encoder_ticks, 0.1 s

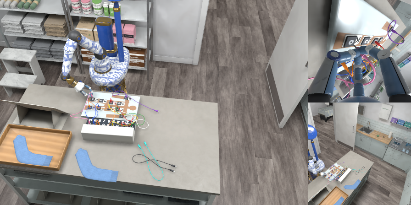R joints 39 29 7 123 45 61 -148, 402 -22 71, 9 73 -68, 10 67 73, 1, tips 0 -6 143, 10 0 144, -9 1 144. Torso joints 526. Base. Camera 1869 645 1796, -64 -6 -76, -11 99 1
2489,2384,2129,3448,2561,2737,361,1,0,-6,143,10,0,144,-9,1,144,526,0,0,2048

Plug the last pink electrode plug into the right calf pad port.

2488,2392,2128,3448,2564,2730,362,15,0,9,132,-16,-10,124,17,-10,124,526,0,0,2048
